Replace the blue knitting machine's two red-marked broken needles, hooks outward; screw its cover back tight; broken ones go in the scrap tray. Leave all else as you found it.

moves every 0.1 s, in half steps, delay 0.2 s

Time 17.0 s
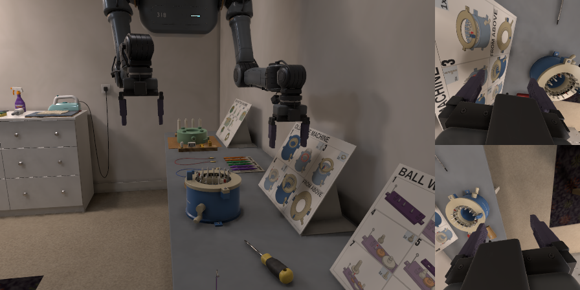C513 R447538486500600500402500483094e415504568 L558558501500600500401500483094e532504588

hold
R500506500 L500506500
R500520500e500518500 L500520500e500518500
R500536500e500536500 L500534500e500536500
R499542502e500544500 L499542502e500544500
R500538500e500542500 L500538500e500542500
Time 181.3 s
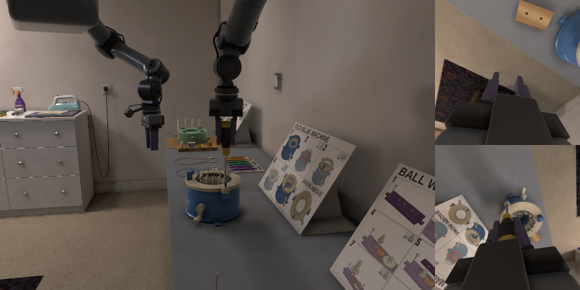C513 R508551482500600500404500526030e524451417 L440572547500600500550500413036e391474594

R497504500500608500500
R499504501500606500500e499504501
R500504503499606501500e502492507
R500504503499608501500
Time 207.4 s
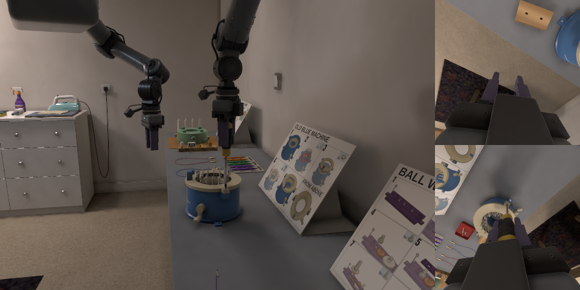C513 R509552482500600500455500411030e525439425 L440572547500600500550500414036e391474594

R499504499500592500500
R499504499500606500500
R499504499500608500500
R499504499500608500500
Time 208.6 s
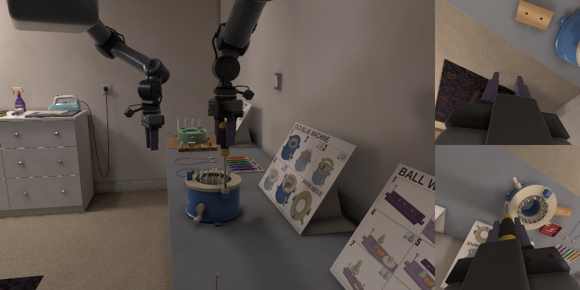C513 R508552482500600501443499582030e523453417 L440572547500600500550500413036e391474594

R497504500500608500500e497512497
R499504501500608500500e500498503
R500504503499608501500
R499504501500608500500e500502500
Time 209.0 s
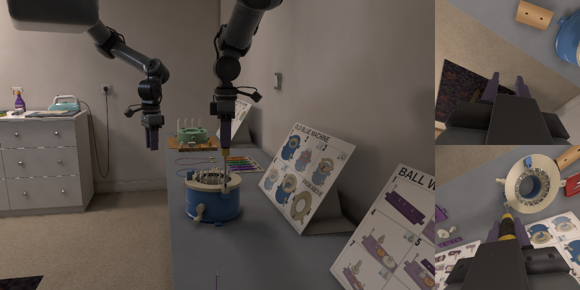C513 R508552483500600500522499598030e523455417 L441572547500600500550500413036e391474594

R500504500500608500500e503492500
R501504499501608501500
R500504500500608500500e500502497
R500504500500608500500e500500500
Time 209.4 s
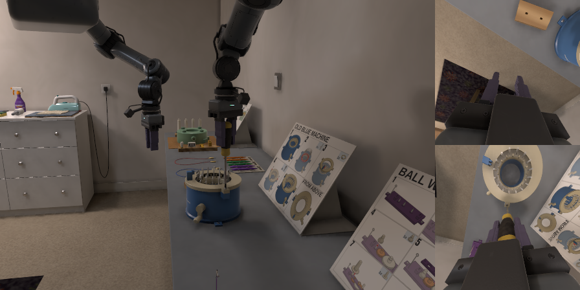C513 R509552483500600500586500551030e523456417 L440572547500600500550500413036e391474594

R500504500500608500500e499506499
R500504500500608500500e501496499
R501502499501598501500
R500496500500546500500
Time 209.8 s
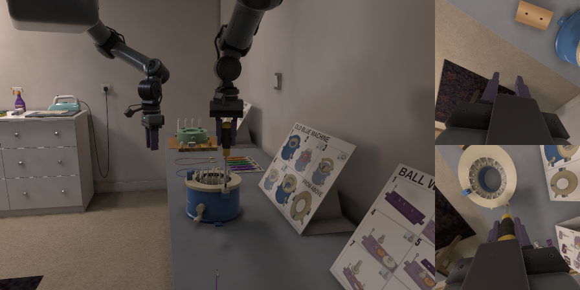C513 R509552483500600500596500473030e523455417 L440572547500600500550500413036e391474594

R499490501500486500500
R499490501500438500500e506478503
R500496500500408500500e506474508
R499500501500394500500
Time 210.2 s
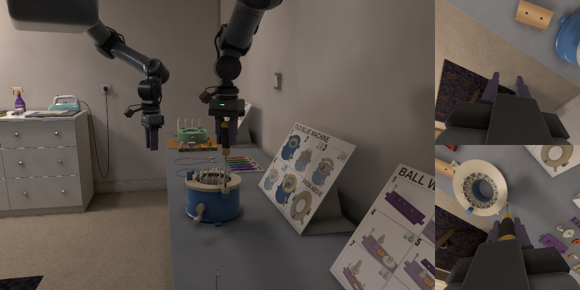C513 R509551483500600500590500457030e523454417 L440572547500600500550500413036e391474594

R497500500500392500500
R499498501500392500500e504476507
R497500500500392500500
R497500500500392500500
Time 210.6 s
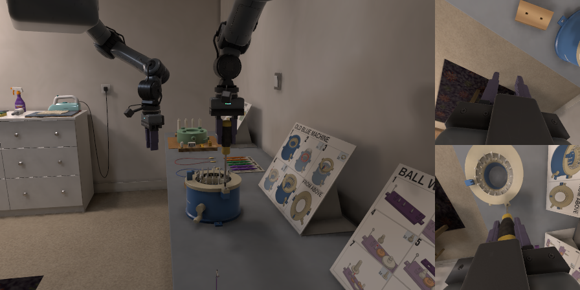C513 R509551483500600500594500535030e524449419 L440572547500600500550500413036e391474594

R499500499500392500500
R501498499500392500500
R499498499500392500500
R501500499501392501500
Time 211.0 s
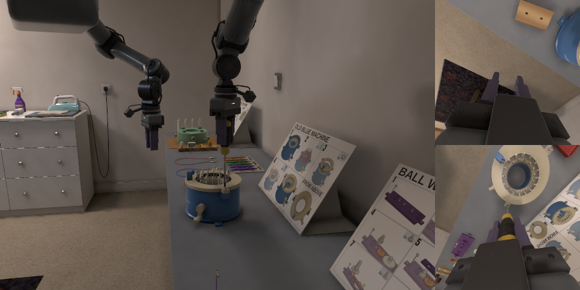C513 R508551483500600500536500593030e525445421 L440572547500600500550500413036e391474594

R500500497500392500500
R500498497501392499500e500472514
R500500500500390500500
R501500499500392500500
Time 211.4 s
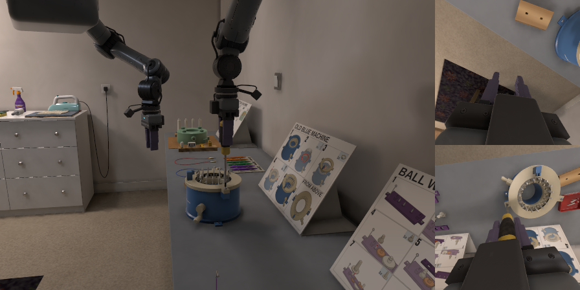C513 R508551482500600500455500589030e525440424 L440572547500600500550500413036e391474594

R501498499500392500500e500490500 Le500498500
R500498500500392500500
R501500499500392500500e501500496 Le500500500
R501500499500392500500
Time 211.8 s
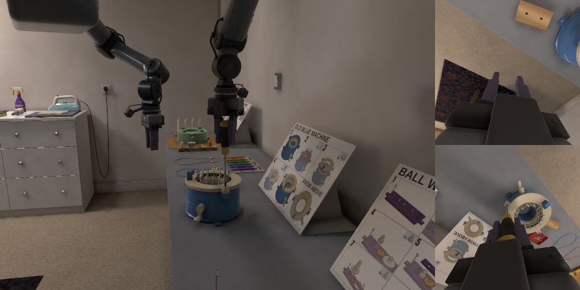C513 R508551482500600500403500526030e525437426 L440572547500600500550500414036e391474594

R501500496500392500500e499496499
R503498503500392500500e500498497 Le499502499
R501502501500396500500e499500501
R501508501500422500500
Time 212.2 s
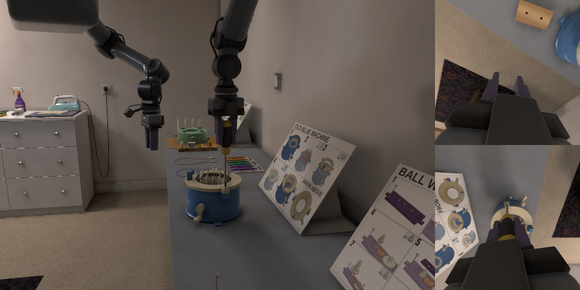C513 R509551482500600500416500446030e525437425 L440572547500600500550500413036e391474594

R500514500500452500500
R500508500500476500500
hold
hold
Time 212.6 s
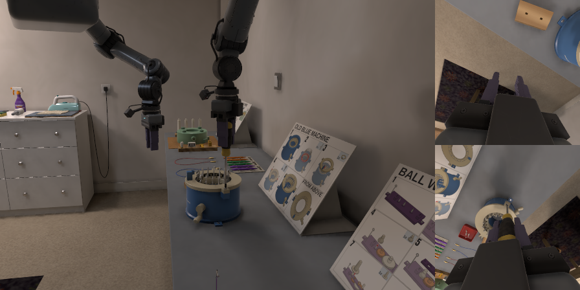C513 R509552482500600500454500411030e524436427 L441572547500600500550500413036e391474594

R499506499500546500500
R499506499500592500500
R499506499500606500500
R499506499500608500500
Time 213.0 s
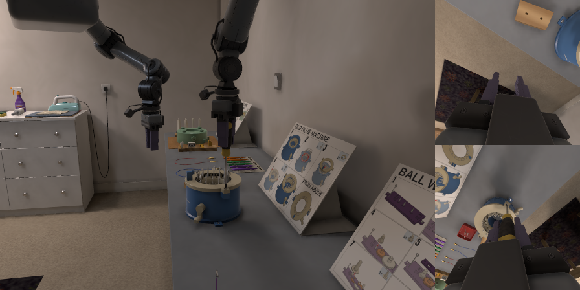C513 R509552482500600500435500424030e525439425 L440572547500600500550500413036e391474594

R499506499500608500500
R500506497501608501500
R499506499500608500500
R497506500500610500500e498524490
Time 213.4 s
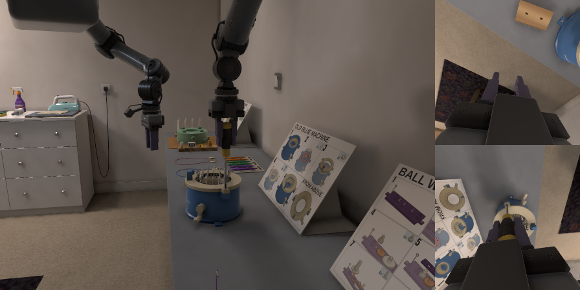C513 R509552482500600500400500494030e525445421 L440572547500600500550500413036e391474594

R497506500500610500500
R497506500500608500500
R497506500500608500500
R497506500500608500500
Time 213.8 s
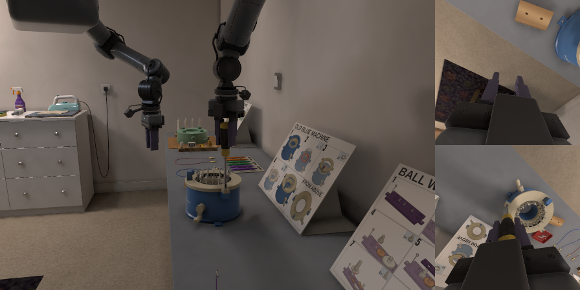C513 R508552482500600500428500570030e524450419 L440572547500600500550500413036e391474594

R499506499501608501500e496520490
R500506500501608501500
R499506499501608501500
R499506501500610500500e497512500
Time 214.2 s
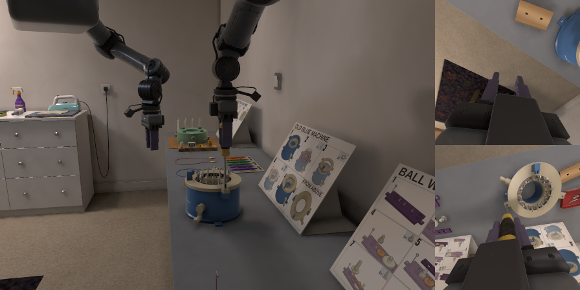C513 R508552483500600500501500600030e523455417 L441572547500600500550500414036e391474594

R500506503499610501500e500500503
R503506500500610503500
R501506499501610501500e500500497
R500506500500612500500
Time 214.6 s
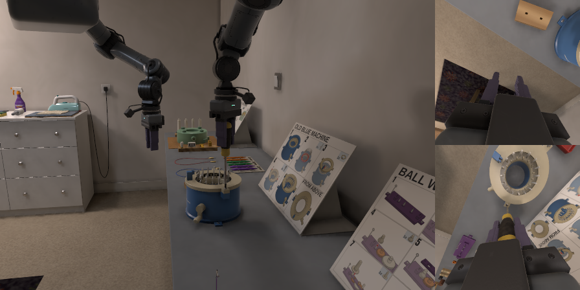C513 R509552483500600500573500568030e523457417 L441572547500600500550500414036e391474594

R499506499500612500500e499508499
R500506500500612500500e501498499
R500506500500612500500
R501506499500608500500e497512492
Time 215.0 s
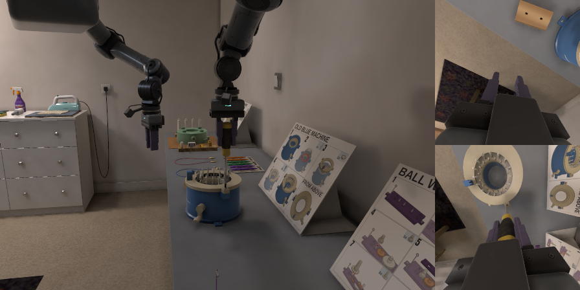C513 R509552483500600500600500494030e523456417 L440572547500600500550500413036e391474594

R499506499501584499500
R501506496503558500500
R499506499501546499500
R501506499500544500500
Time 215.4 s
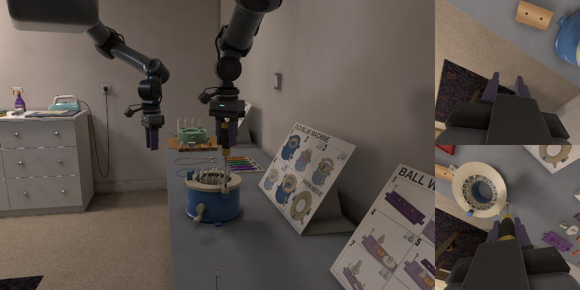C513 R509552483500600500576500435030e522458416 L441572547500600500550500413036e391474594

R501506499500544500500
R499500501500486500500
hold
hold
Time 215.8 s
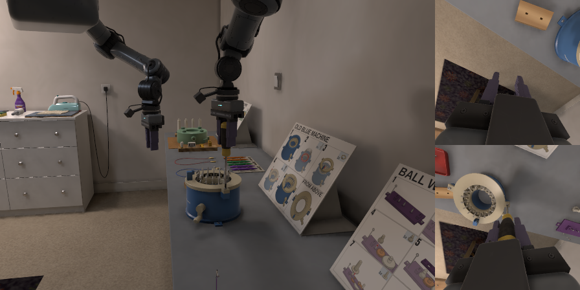C513 R509552483500600500561500420030e522459416 L440572547500600500550500413036e391474594

R500500500
hold
R500486500e506480500
R500464500e513450504
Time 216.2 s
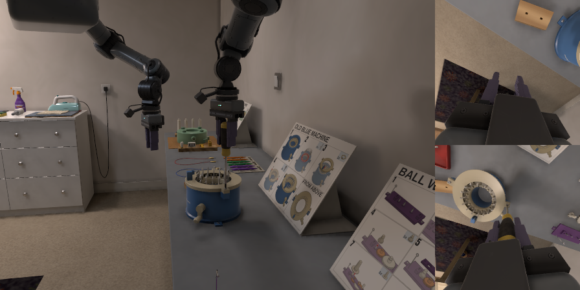C513 R509552483500600500569500427030e522459416 L440572547500600500550500413036e391474594

R499456507500480500500e514436511
R496468516500448500500e509450520
R493482521500426500500e502472530
R492492526500412500500e499482533
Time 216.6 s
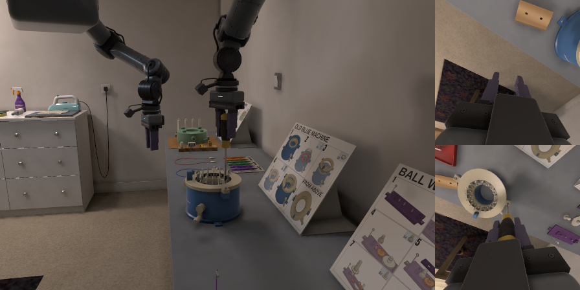C513 R508545484500600500581500442030e524448419 L440572547500600500550500414036e391474594

R495498528500404500500e498482537
R495500528500404500500e497482538
R492498528501404499500e497478535
R491498527501402499500
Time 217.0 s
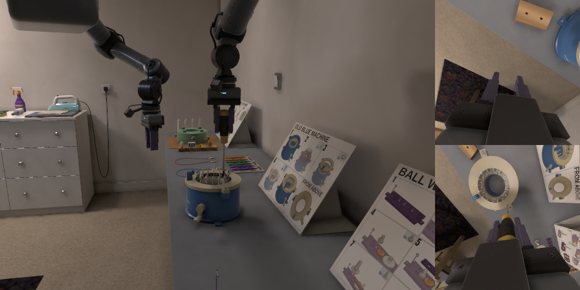C513 R507544491500600500600500509030e524444427 L440572547500600500550500413036e391474594

R494496530500402500500
R494496530500404500500
R491498527501404499500
R492500526501402499500
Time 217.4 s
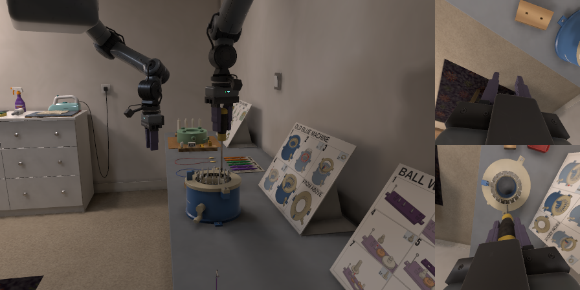C513 R505544497500600500566500575030e523439435 L440572547500600500550500413036e391474594

R494498530500402500500
R492498528500404500500
R492498528501404499500
R494498530500402500500
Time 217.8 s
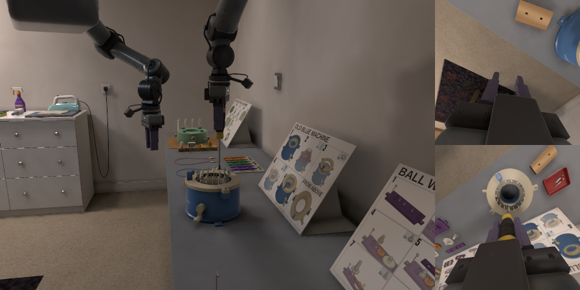C513 R503543503500600501497499600030e521436442 L440572547500600500550500413036e391474594

R494496530500402500500e482472539
R492496528501404499500e481468540
R492498526501404499500
R494498530500404500500
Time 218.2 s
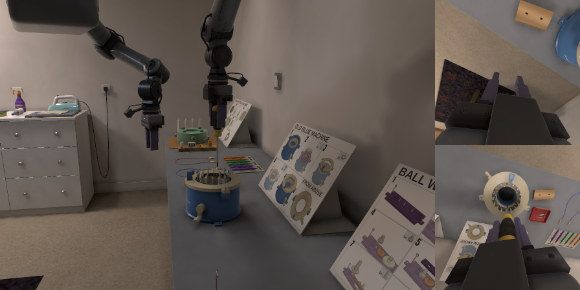C513 R502543509500600501430499571030e517430451 L440572547500600500550500414036e391474594

R491500527499402499500
R492496528501402499500
R494498530500404500500e482490524
R492498528500404500500e481498526
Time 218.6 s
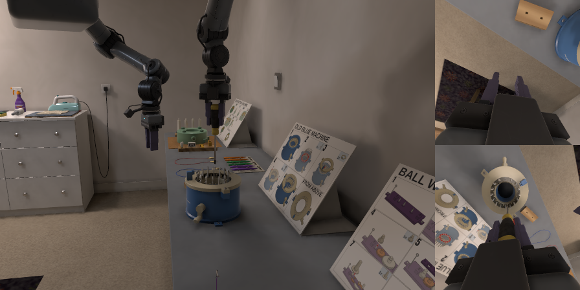C513 R500543516500600500400500504030e511425460 L440572547500600500550500413036e391473594

R492498528500402500500e485504522
R494496527501402499500e490514516
R495498526500410500500e489506514
R493498524500422500500e486502517
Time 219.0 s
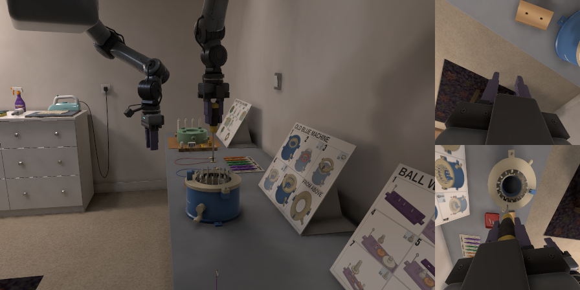C513 R499542522500600500425500434030e508426464 L440571547500600500550500414036e391474594

R495498520500438500500e492504512
R496498513500454500500e493502510
R499500507500472500500e493498507
R499500501501488499500
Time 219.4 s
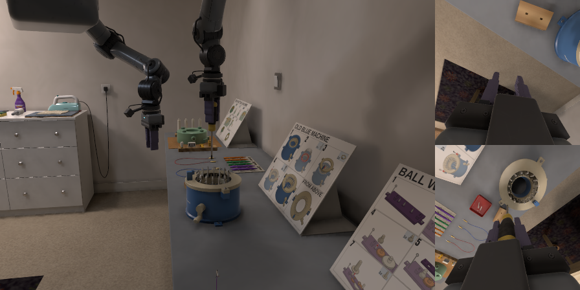C513 R497542527500600500465500406030e506427467 L440572547500600500550500414036e391474594

hold
hold
hold
hold
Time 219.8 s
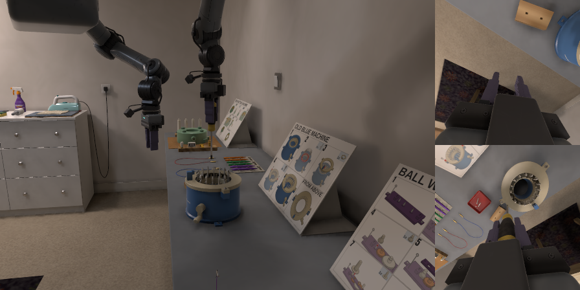C513 R497542527500600501470501405030e506426468 L440572547500600500550500413036e391474594

hold
R499500501
hold
R499500501
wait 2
R501502501500492500500
R503504506500484500500e501510501
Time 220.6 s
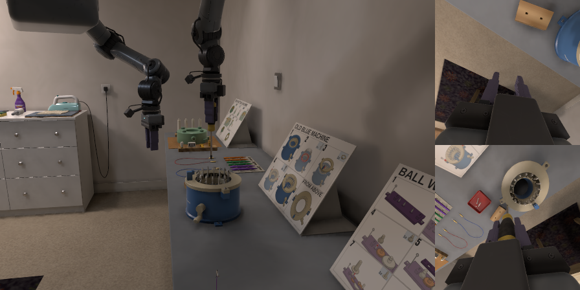C513 R497542527500600501470501405030e505426468 L440572547500600500550500413036e391474594

R506506508500478500500
R509510511500472500500e496510507
R507512510500466500500
R509510511500466500500
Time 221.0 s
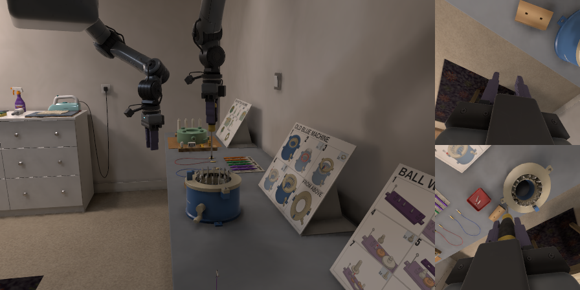C513 R498543528500600501483501401030e505429469 L441572547500600500550500413036e391473594

R509510514500466500500
R507510513500468500500
R506508508500476500500
R504508507500482500500
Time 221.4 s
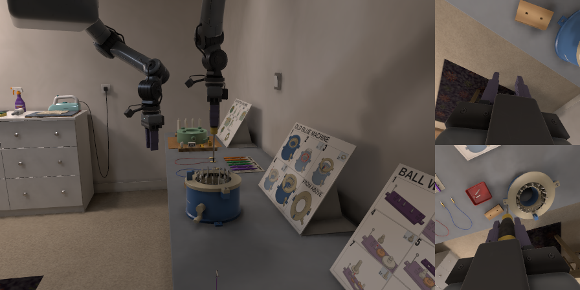C513 R500546531500600501509501400030e502429472 L440572547500600500550500413036e391473594

R502514504500490500500
R500520500500496500500
R501520499
R500516500
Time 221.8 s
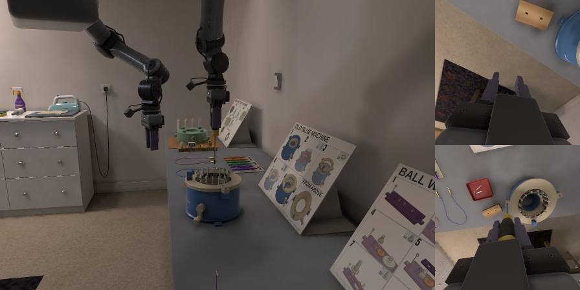C513 R500549532499600500521500402030e500431474 L440572547500600500550500413036e391473594

R499508501
hold
hold
R500504500500516500500
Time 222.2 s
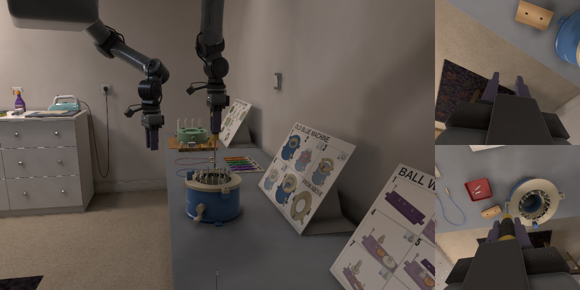C513 R500551532499600500521500402030e500433474 L440572547500600500550500413036e391473594

R501506499500538500500
R500506497500568500500
R499506499500592500500e519546477
R500506497500602500500
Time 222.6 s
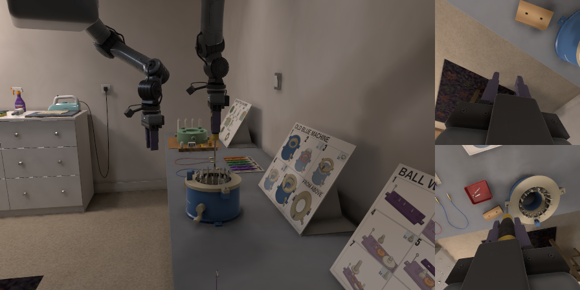C513 R500551532499600500501500400030e501435473 L440572547500600500550500413036e391473594

R501506496501606501500
R500506497501606501500
R497506497500606500500
R497506497500606500500
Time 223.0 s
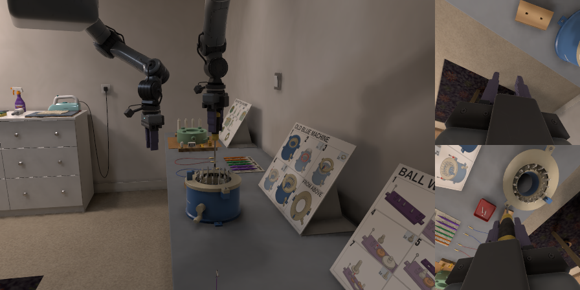C513 R500551532499600500430500428030e505444468 L440572547500600500550500413036e391473594

R498506496501606501500
R501506499500606503500e503526489
R499506501499606501500
R496506499500606500500
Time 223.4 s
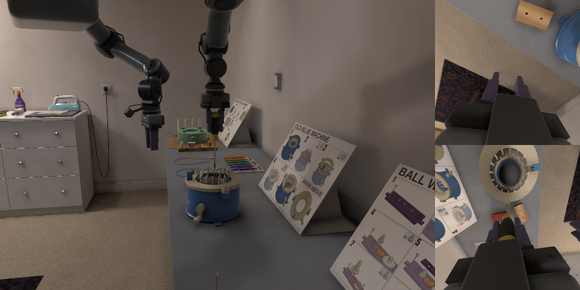C513 R500552532500600501400500500030e506450465 L440572547500600500550500413036e391473594

R499506499500606500500
R500506500500606503500
R499506501499606501500
R497506500500606500500e497520494
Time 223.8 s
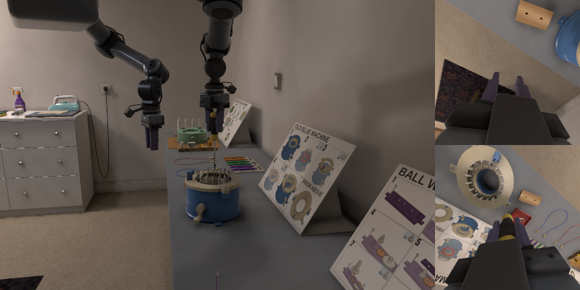C513 R500552532500600500431499572030e505456464 L440572547500600500550500413036e391473594

R497506500500606500500e499504499
R499506499501606501500e501502499
R499506499501606501500e501504499
R500506503499606501500e497504500
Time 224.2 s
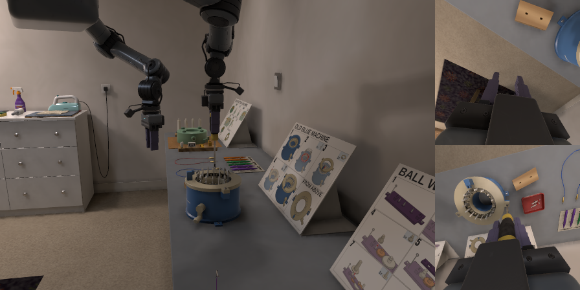C513 R500552532500600500505500600030e504458464 L441572547500600500550500413036e391473594

R500506503499604501500e494508500
R500506500500606500500e499502499
R501506499501606501500e503502494
R501506499501606501500e503506494
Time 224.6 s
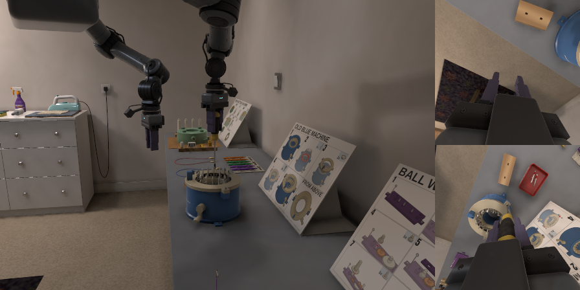C513 R500552533500600500575500566030e504458464 L441571547500600500550500414036e391473594

R500506500500606500500e500500500
R500504500500606500500
R500504500500594500500e500500500
R501498499501544501500
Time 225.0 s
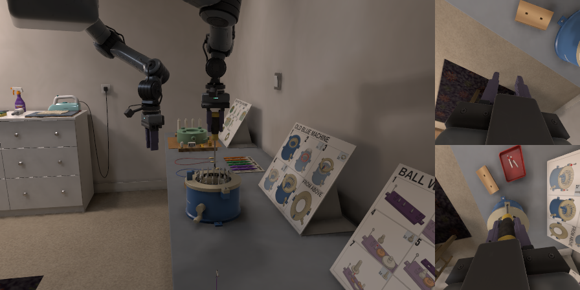C513 R500552533500600500600500492030e504459464 L440572547500600500550500413036e391473594

R501492499501486501500
R499490501500438500500
R499494501500406500500e503466508
R497498500501394499500
